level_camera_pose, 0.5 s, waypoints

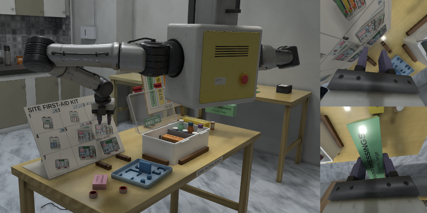R 348 392 1786, -2 100 -2, 59 3 81, 45. L -233 409 1428, 1 94 34, 100 0 -2, 30. Base. Camera 588, 1 23 97, 100 -3 0
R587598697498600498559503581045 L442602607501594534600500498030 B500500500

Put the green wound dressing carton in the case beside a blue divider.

R552597660497600495560506580038
